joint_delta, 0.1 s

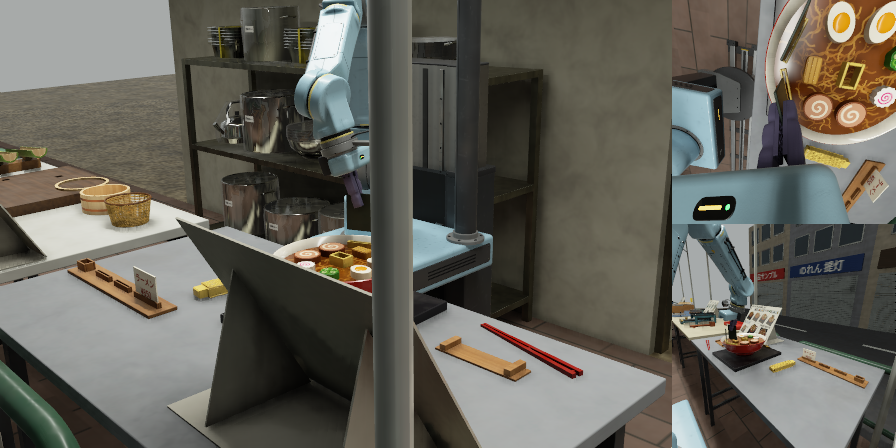R joints -29 17 6 109 6 61 73, 402 306 182, -12 31 -94, 93 38 1, 1. Torso joints 450. Base. Camera 1310 1266 540, -64 -71 -29, -74 67 -3

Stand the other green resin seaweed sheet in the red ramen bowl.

R496504502509509483504499 B500500500
